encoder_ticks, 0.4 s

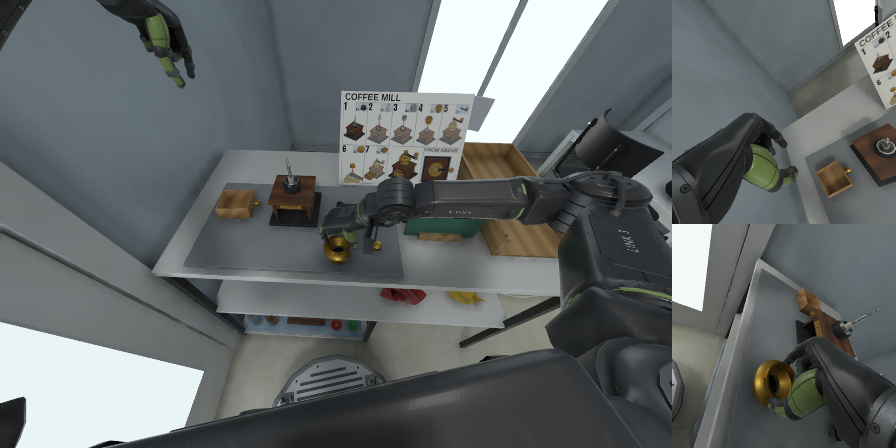R joints 78 49 -93 121 -119 49 -155, 413 -77 74, 1 0 -100, 57 82 1, 34, tips 15 13 124, 15 81 126, 6 44 65, -9 41 58, -21 40 53. L joints 110 26 -78 53 -99 82 -162, 652 192 396, -1 0 -100, -98 18 1, 19, tips 15 -23 124, 15 -71 125, 6 -44 74, -10 -40 66, -21 -39 60. Torso joints 357. Base. Camera 98 -14 559, 61 -11 -78, -18 -98 0
2936,2601,985,3426,695,2603,285,34,15,13,124,15,81,126,6,44,65,-9,41,58,-21,40,53,3298,2341,1164,2656,918,2986,205,19,15,-23,124,15,-71,125,6,-44,74,-10,-40,66,-21,-39,60,357,0,0,2048

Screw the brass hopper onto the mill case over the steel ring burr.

2953,2603,994,3433,717,2616,282,20,16,30,122,16,64,124,6,44,63,-10,42,56,-21,41,51,3298,2342,1164,2657,918,2986,205,18,15,-24,124,15,-71,125,6,-43,74,-10,-40,66,-21,-39,60,357,0,0,2048
